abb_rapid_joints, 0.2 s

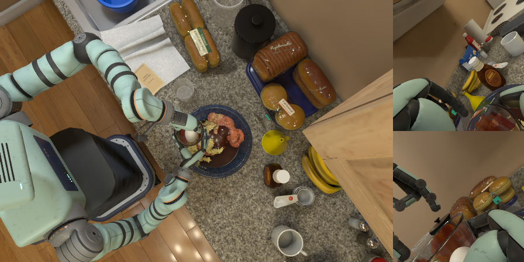R joints 20 13 7 132 -154 66 -122, 494 -140 190, 34 94 0, 94 -34 -1, 78, tips 12 -12 102, 17 81 107, 3 75 106. L joints 96 22 -48 91 83 -90 66, 503 -143 250, 17 -17 -97, -69 68 -25, 38, tips 16 7 104, 18 -54 106, 5 -33 54. Torso joints 242. Camera 440 -247 1144, 7 10 -99, 83 -55 0
T_ROB_R: MoveAbsJ [20.0,13.1,6.5,131.6,-153.6,65.9,-122.1], vmax, fine, tool0;
T_ROB_R: g_MoveTo 77.5;
T_ROB_R: Set_thumb [12.0,-12.0,102.2];
T_ROB_R: Set_index [17.4,81.0,106.5];
T_ROB_R: Set_middle [3.0,75.3,106.5];
T_ROB_L: MoveAbsJ [96.5,22.0,-48.1,90.5,83.5,-89.7,66.3], vmax, fine, tool0;
T_ROB_L: g_MoveTo 38.0;
T_ROB_L: Set_thumb [15.7,7.1,104.4];
T_ROB_L: Set_index [17.6,-53.6,105.7];
T_ROB_L: Set_middle [4.7,-33.4,54.0];
Set_torso [242.0];

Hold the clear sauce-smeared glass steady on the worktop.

T_ROB_R: MoveAbsJ [19.9,13.4,6.8,131.6,-153.2,65.9,-122.2], vmax, fine, tool0;
T_ROB_R: g_MoveTo 62.1;
T_ROB_R: Set_thumb [11.7,-2.6,104.3];
T_ROB_R: Set_index [16.3,67.0,108.0];
T_ROB_R: Set_middle [3.6,65.4,105.5];
T_ROB_L: MoveAbsJ [97.2,23.7,-46.2,90.2,83.9,-89.0,65.9], vmax, fine, tool0;
T_ROB_L: g_MoveTo 35.7;
T_ROB_L: Set_thumb [15.0,4.5,104.7];
T_ROB_L: Set_index [17.6,-53.4,105.7];
T_ROB_L: Set_middle [4.7,-33.5,53.9];
